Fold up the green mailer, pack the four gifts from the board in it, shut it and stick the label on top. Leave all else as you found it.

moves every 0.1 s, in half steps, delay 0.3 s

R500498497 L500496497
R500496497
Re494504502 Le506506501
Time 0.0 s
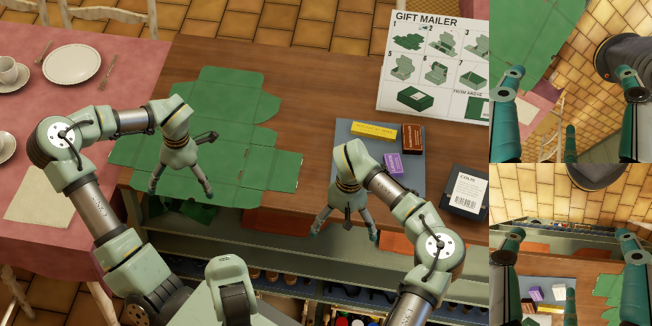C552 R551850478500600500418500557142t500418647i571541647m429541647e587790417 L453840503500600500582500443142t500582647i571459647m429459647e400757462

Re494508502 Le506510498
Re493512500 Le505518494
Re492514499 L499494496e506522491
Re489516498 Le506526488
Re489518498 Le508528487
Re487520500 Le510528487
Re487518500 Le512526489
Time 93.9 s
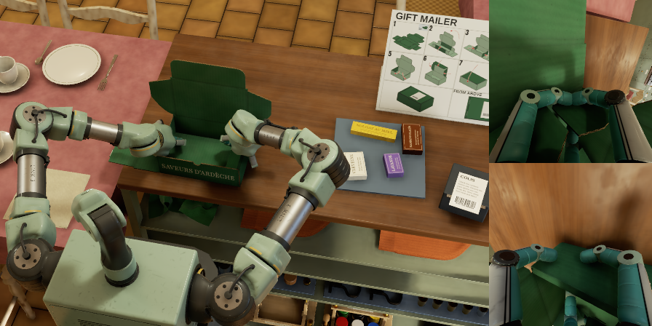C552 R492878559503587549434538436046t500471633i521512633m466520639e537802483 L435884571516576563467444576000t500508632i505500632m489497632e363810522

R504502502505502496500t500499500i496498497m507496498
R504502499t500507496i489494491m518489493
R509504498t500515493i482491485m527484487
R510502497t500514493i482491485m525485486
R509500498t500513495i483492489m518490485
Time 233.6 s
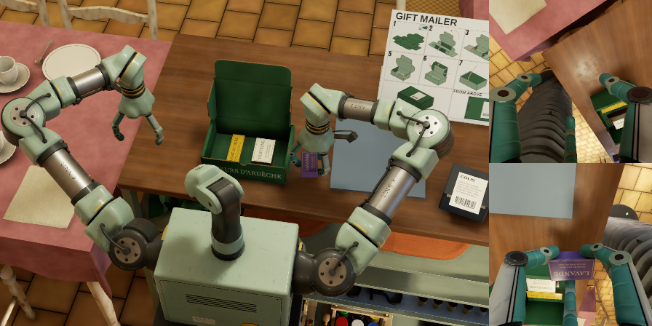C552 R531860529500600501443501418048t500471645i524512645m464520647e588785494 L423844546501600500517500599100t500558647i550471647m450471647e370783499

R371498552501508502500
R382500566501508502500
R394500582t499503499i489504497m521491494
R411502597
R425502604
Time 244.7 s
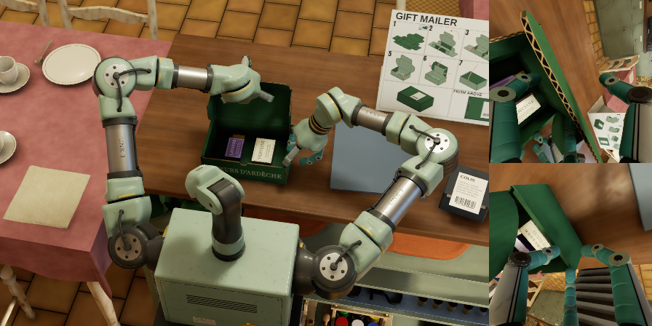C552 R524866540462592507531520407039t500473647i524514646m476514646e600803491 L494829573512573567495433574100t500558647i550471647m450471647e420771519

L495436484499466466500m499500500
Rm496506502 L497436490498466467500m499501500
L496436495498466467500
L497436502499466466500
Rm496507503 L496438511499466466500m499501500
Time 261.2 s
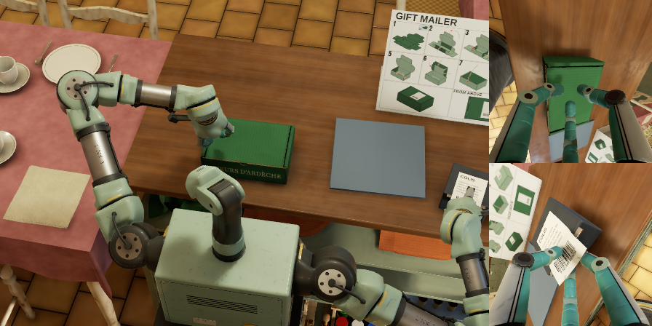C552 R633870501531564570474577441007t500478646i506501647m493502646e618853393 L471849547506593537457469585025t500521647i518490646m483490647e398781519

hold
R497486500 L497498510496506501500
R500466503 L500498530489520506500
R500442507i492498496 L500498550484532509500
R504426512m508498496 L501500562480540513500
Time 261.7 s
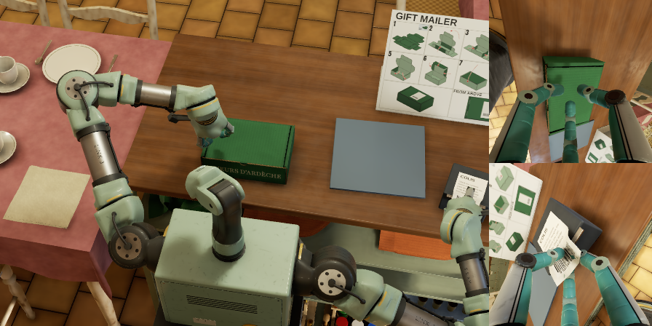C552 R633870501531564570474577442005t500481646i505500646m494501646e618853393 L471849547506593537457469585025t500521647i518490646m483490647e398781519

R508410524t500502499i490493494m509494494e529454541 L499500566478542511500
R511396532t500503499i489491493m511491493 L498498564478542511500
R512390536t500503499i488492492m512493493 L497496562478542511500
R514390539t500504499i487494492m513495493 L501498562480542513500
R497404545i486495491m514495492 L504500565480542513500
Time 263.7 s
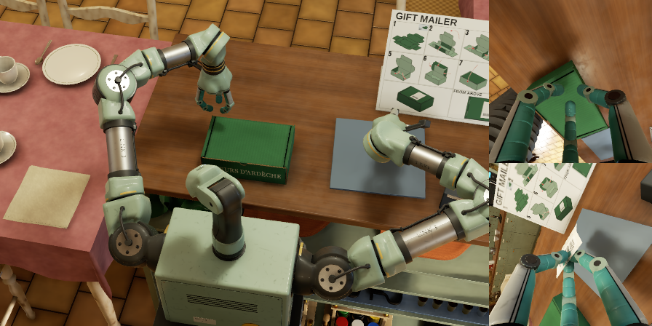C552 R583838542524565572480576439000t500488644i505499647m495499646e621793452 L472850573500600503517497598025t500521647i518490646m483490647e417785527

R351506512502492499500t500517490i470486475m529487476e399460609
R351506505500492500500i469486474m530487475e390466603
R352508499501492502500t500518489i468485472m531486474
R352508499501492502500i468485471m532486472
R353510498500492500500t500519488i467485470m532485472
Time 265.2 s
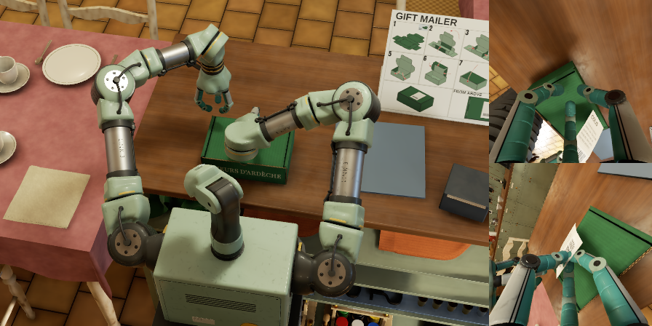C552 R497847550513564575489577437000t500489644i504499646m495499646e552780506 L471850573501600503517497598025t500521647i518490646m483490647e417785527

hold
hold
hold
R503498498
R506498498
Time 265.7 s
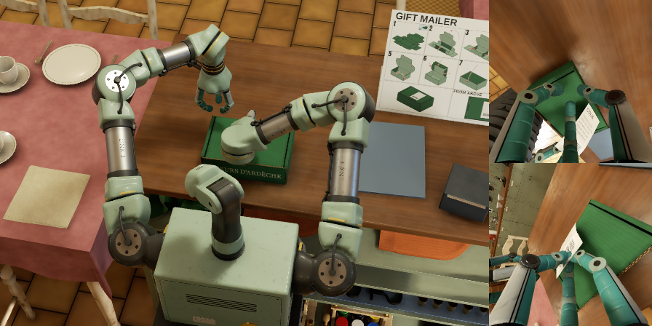C552 R496848550513564576489577437000t500489644i504499646m495499646e552780506 L472850573501600503517497598025t500521647i518490646m483490647e417785527

hold
hold
hold
hold
R502516493499502498500
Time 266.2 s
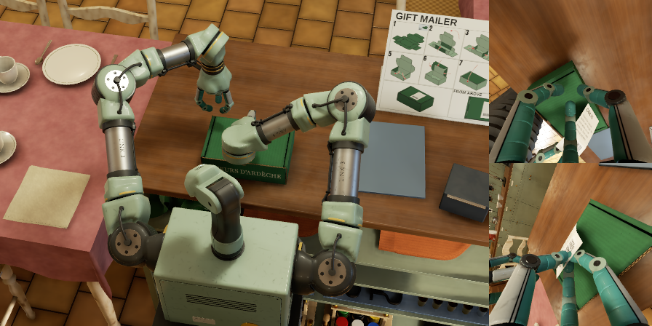C552 R496848550513564576489577437000t500489644i504499646m495499646e552780506 L472850573501600503517497598025t500521647i518490646m483490647e417785527

R506534488
R504550482493502500500
R502552479487500502500 L508500497
R499550478481500504500 L537506490
R499548478478500504500 L572512483
R498532484482500503500 L600518477
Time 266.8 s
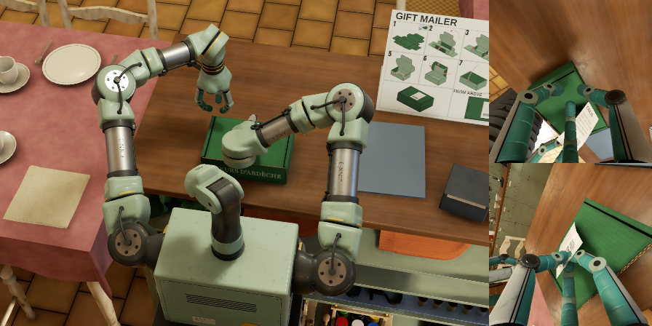C552 R497854549514566574488575435000t500489644i504499646m495499646e551784509 L472850573501600503517497598025t500521647i518490646m483490647e417785527

R500516490 L612522476
L612524473500502500500
L605528473
L576540475
L547550479
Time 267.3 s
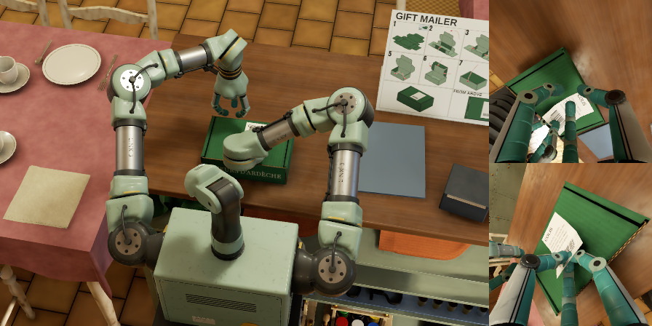C552 R496862546512574566487567427000t500489644i504499646m495499646e553789510 L485853571500600503517497598025t500521647i518490646m483490647e427787529

L518552484
L506544488
L500528493
hold
hold
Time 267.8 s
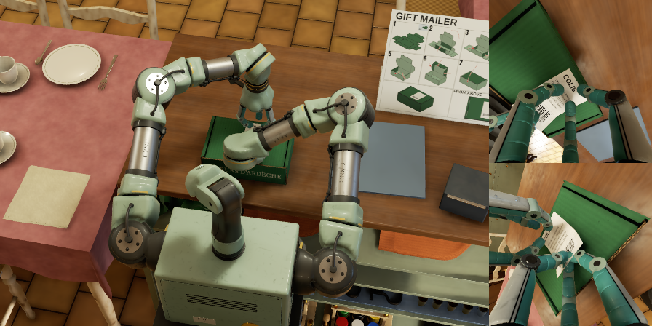C552 R496862545512574566487567427000t500489644i504499646m495499646e553789511 L500862567500600503518497598025t500521647i518490646m483490647e438793531

Li500499501
Lm498499501
hold
Rt500516490i471487474m529487476
Rt500507496i486496488m514496489 L498510497
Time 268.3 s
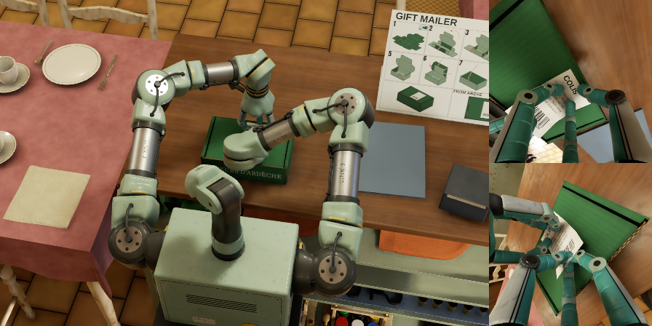C552 R496862545512574566487567427000t500489644i504499646m495499646e553789511 L500864566501600503518497598024t500520647i518490646m483490646e438793531

Rt500495502i506507498m494507499 Li501498501
Rt500490503i513511500m487511500 Lm498498501
R502496496t500489504m488509502 L499510498
R502492496i512509502 Lm498498501
Rt500498500i509507501 L499510498
Ri508506501
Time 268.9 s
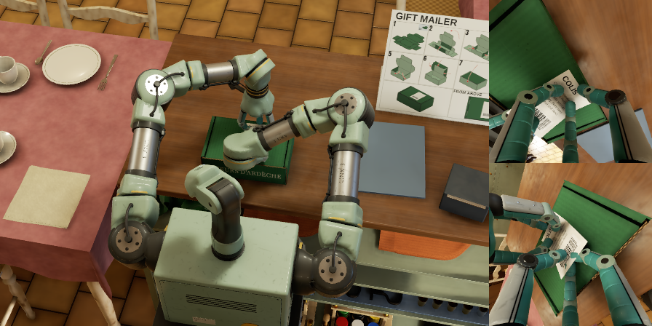C552 R496862546512574566487567427018t500480646i513507645m485508646e553790511 L500864566501600503518496598025t500521647i516488646m483490646e438793531

Rt500501500 Li503502502
Rt500501500 Lm498499502
Ri504503501 Li504503502
Ri502501501
Ri497498500 Li505503502
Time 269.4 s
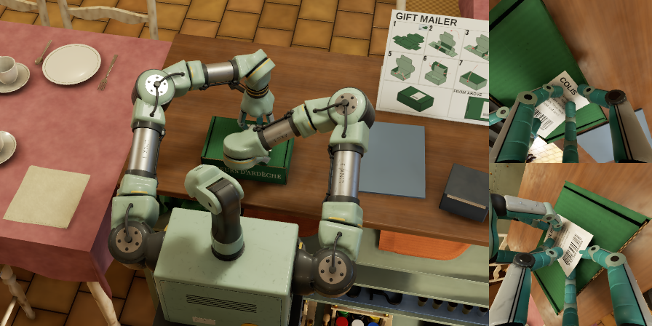C552 R496862546512574566487567427028t500479647i520512646m482510647e553789510 L500864566501600503518497598025t500521647i516488646m482490646e438794531

Ri496497500
Lm497497502
R493498500
R487498502 Li505503502m497496502
R481498502 Li506503502
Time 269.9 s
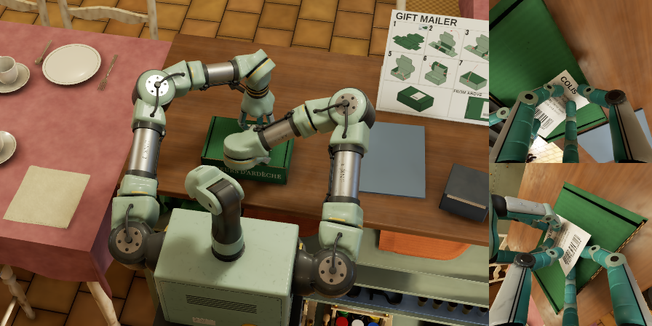C552 R497862545512574566487567427027t500479647i519511647m482510647e553789510 L500864566501600503518497598024t500521647i516489646m483491646e438794531

R481498502
R486498501 Lm497495502
Li507503502
hold
Lm496494502
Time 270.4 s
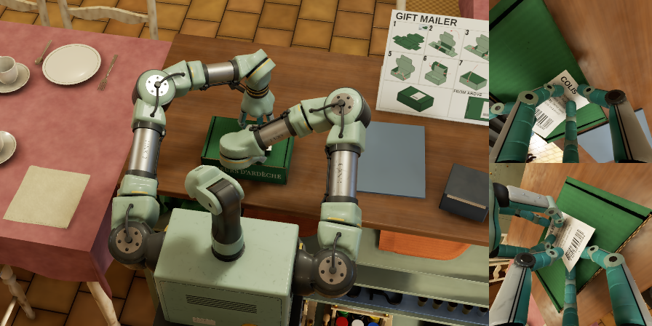C552 R493862546512574566487567427026t500479647i519511647m482510647e550789511 L500864566501600503517497598024t500521647i516489646m483491646e438794531

hold
Li507503502
hold
Li508503502
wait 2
L498504501503500500500
R497498500 L498498501507500500500i508502502
R493498500 L498492504509500498500
R488498501 L497488502509500498500i506500502
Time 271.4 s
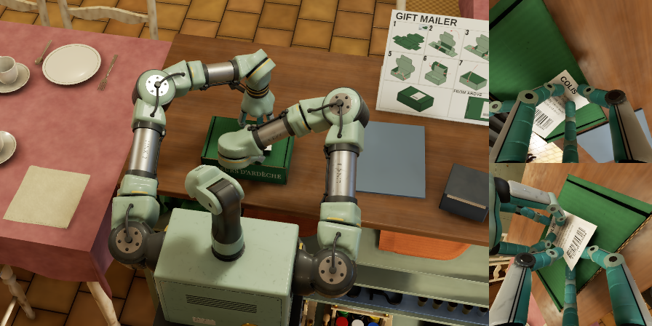C552 R493862546512574566487567427026t500479647i519511647m482510647e550789511 L500864566501600503517497598025t500521647i517491646m483490646e438794531

R486498501 L498488501i504499501m496498501
R484498499 L499490498504500499500i502500500m499501500
Li495498499m502504499
Li494498499m503504499
Li494498499m503503499
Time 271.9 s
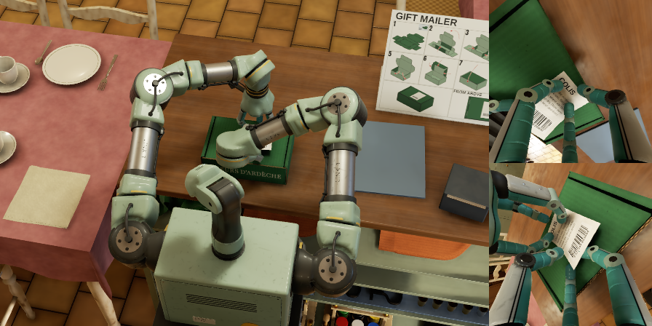C552 R492862547512574566487567427026t500479647i519511647m482510647e548790511 L500863567501600507517493598032t500521647i524492648m479485648e437792531

hold
hold
R499490478497500502500
R495482456492500503500 L500498497
R489470428484500502500
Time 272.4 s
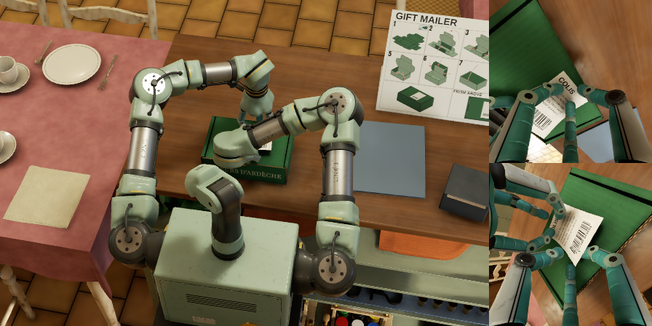C552 R490862547512574566487567427026t500479647i519511647m482510647e547790511 L500863567502600508517491598026t500521647i518490647m482489647e437792531

R491464412475500504500 L501498494
R519462408468500504500 L499496478502490499500
R558466414465500506500 L498498464500480497500
R600472430466500505500 L500506463500480497500
R625478443469500506500 L502516476
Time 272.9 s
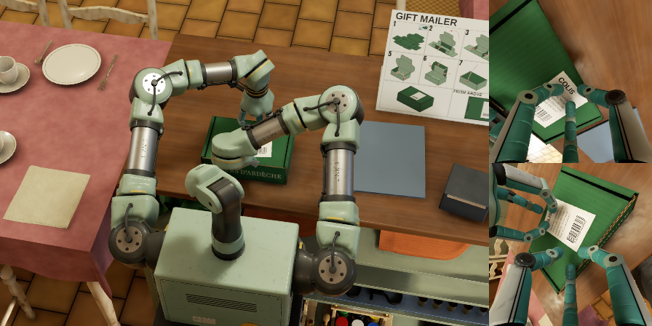C552 R489858537511579560486561422026t500479647i519511647m482510647e547787510 L500863567502600508517492598026t500521647i518490647m482490647e437792531

R638482454472500506500 L503516488500494500500
R634484459474500505500 L502510496497498502500
R596488471 L500508500485500504500
R551494484490500500500 L500508503474500505500
L500508503475500504500
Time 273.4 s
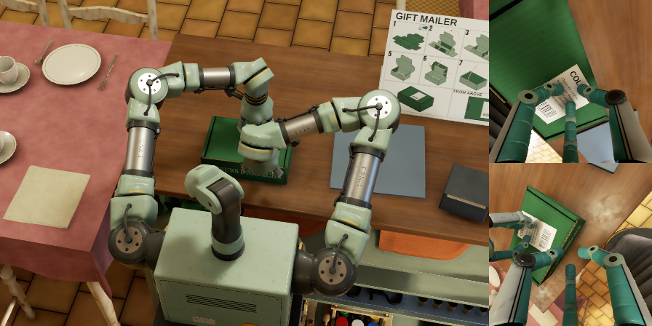C552 R510853522507592540484540410026t500479647i519511647m482510647e578787501 L500864562502600509507491599025t500521647i518491646m483490647e434792531

R500498500 L499504498i500498500m499499500
L497488482497500500500
L496472465509500498500i500500499e483470490
L495470441513500498500t500501501i500501500
L495476424516500498500
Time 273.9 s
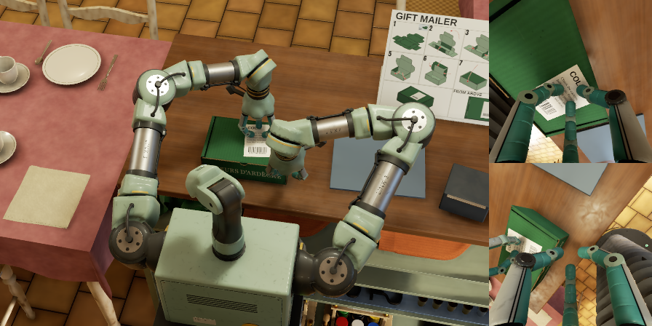C552 R519852519506594534484534408026t500479647i519511647m482510647e585788497 L500864562500600497507503600024t500519646i518490647m482490647e438794531

L494498422513500498500
L495514436510500497500
L497524462508500497500
L498528481
hold
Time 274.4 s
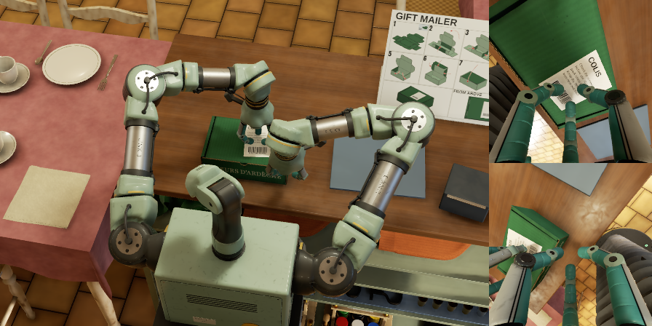C552 R519852519506594534484534408026t500479647i519511647m482510647e585787497 L499861550501600506507494600026t500521647i518490646m482490646e432787529

L498510497498500501500
L498506501485500504500
L500506503475502506500i500499501
L500504503474502505500i501498501
L500502500
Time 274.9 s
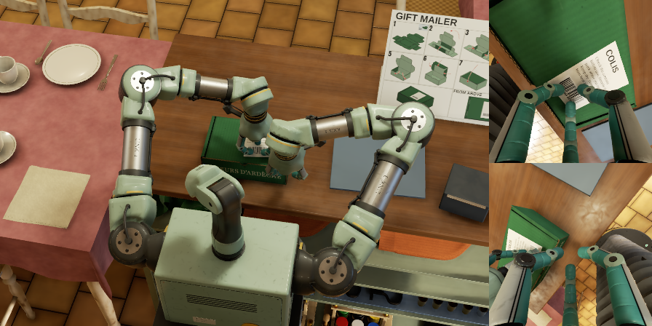C552 R519852519506594534484534408026t500479647i519511647m482510647e585787497 L499865547502600508507492599025t500521647i517491646m482490646e431788530

L499488496496500501500t500501500
L498472494
L498454494504500499500
L499446496506500498500
L499460496
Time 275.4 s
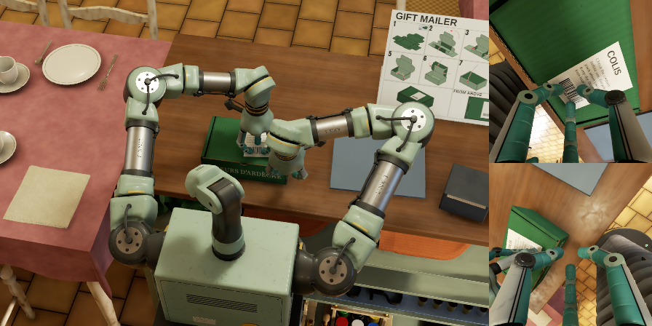C552 R519852519506594534484534407026t500479647i519511647m482510647e585787497 L499864548499600497507503600025t500520646i518489647m482490646e433789530

hold
L499492498
hold
hold
hold
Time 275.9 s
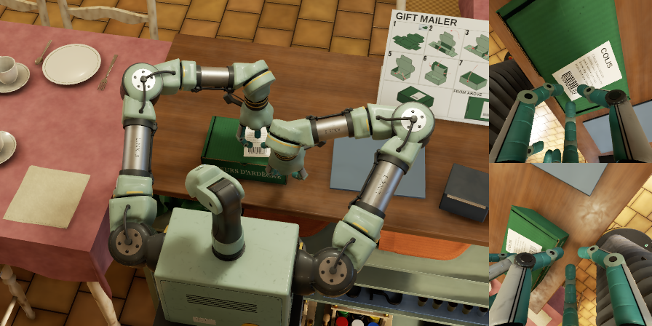C552 R519852519506594534484534408026t500479647i519511647m482510647e585787497 L499857547500600500507500600026t500521646i518489647m482490646e432785528

hold
hold
R499496496
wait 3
R520488497498500501500t500496500i503501500m496502500 L484466495t500505500i504498500m496498500
R542480496496500501500t500488500i510506500m489506500 L466440491503502500500t500513500i511494500m489494500
R561470494494500502500t500480500i517510500m483510500 L429434486507504500500t500520500i518490500m482490500
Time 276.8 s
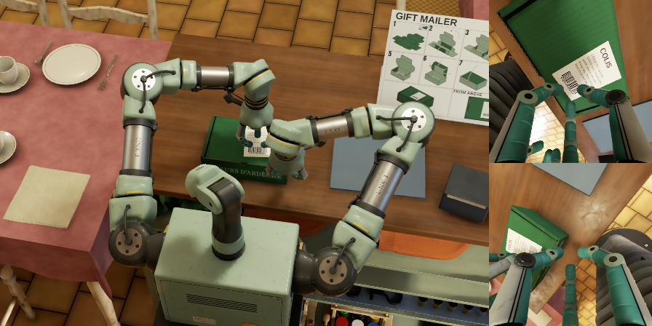C552 R519852519506594534484534408026t500479647i519511647m482510647e585787497 L499857547500600500507500600026t500521646i518489647m482490646e432785528

R567468492493500500500t500476500i521513500m478513500 L397454480507506500500t500524500i522487500m478487500
R568466494493500500500t500474500i523513500m476514500 L374472475509506498500t500526500i524486500m476486500
R566468495493500500500t500474500i524514499m476514499 L364480475509506498500t500526500i524486499m476486500
R566468495491500502500t500475500i524514499m476514499e556496438 L361482475509506498500t500524500i524486499m476486500
R564470495t500475499i523513499m478513499 L362484476507506500500t500524500i520488500m480489500
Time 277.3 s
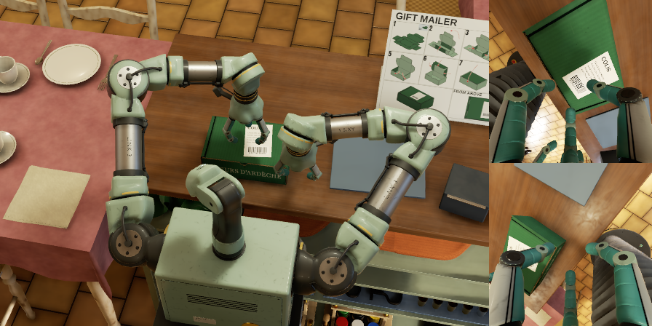C552 R529848518505595531483531406072t500455647i537522647m463522647e596787488 L488848545500600503509497600073t500545647i538478647m462478647e417778523

R546476495496500501500t500485499 L364482475507506500500t500515500i514492499m486492499
R526486495497500500500t500493500 L365482474508506501500e375504431
Rt500498500 L362482474508506501500t500502500
L371484475508506501500
L408488481506506501500
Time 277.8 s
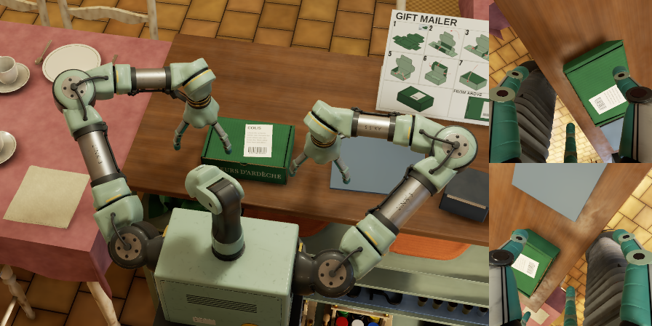C552 R541842517504596526483526405142t500419646i571541646m430541646e605786478 L459844541502600509514490599142t500581647i570460647m430460647e389778512

L452494489
L486496495
hold
hold
hold
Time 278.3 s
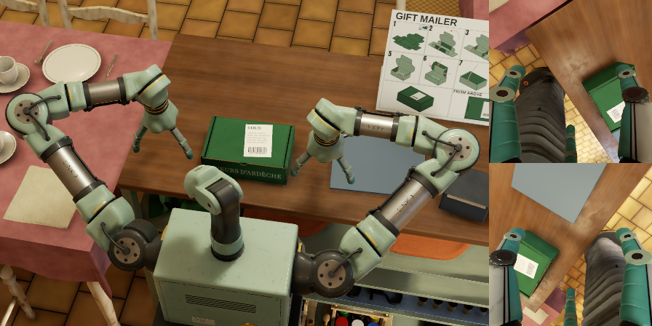C552 R542842517505597526483526405142t500417646i571541646m429541646e605786478 L439842538503599514517486597142t500582647i571459646m429459646e373781501

hold
hold
hold
hold
hold
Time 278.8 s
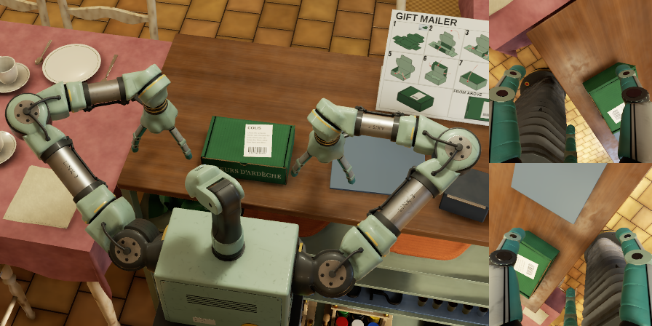C552 R542842517504597525483526405142t500417646i571541646m429541646e605786478 L439842538502599514517486597142t500582647i571459646m429459646e373781501

hold
hold
hold
hold
hold
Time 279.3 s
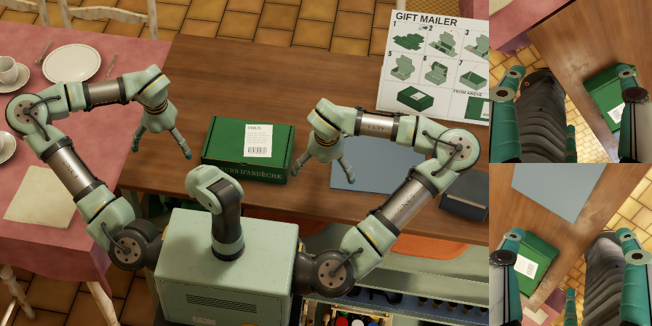C552 R542842517504597525483526405142t500417646i571541646m429541646e605786478 L439842538502599514517486597142t500582647i571459646m429459646e373781501

hold
hold
hold
hold
hold
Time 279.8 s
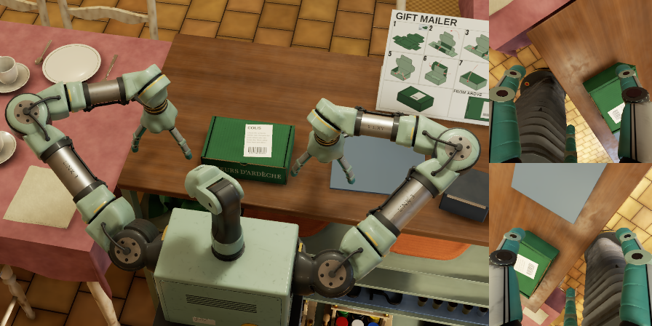C552 R542842517504597525483526405142t500417646i571541646m429541646e605786478 L439842538502599514517486597142t500582647i571459646m429459646e373781501

done
